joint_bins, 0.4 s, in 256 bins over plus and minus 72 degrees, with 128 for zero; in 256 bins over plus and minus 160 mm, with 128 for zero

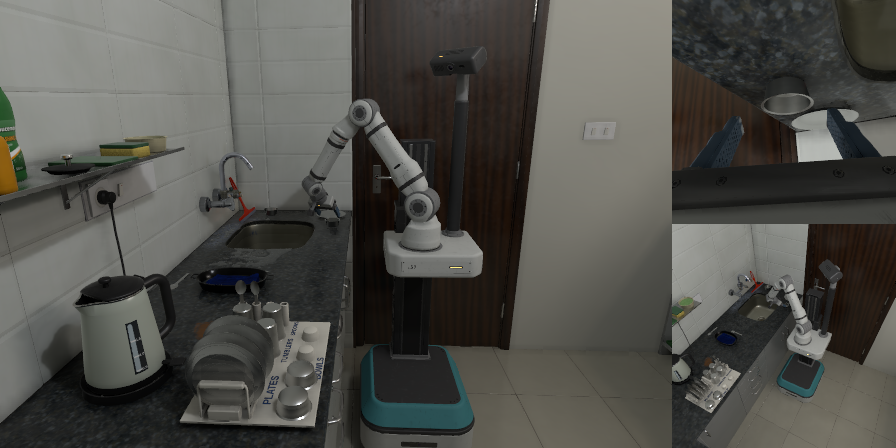R joints 112 30 118 -62 52 -43, -259 -375 915, -66 24 -72, -35 -94 0, 86. Torso joints 468. Base. Camera 1587 -224 1419, -96 -6 -29, -6 100 -2

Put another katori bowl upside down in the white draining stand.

132 132 127 123 126 130 199 128 128 128 128
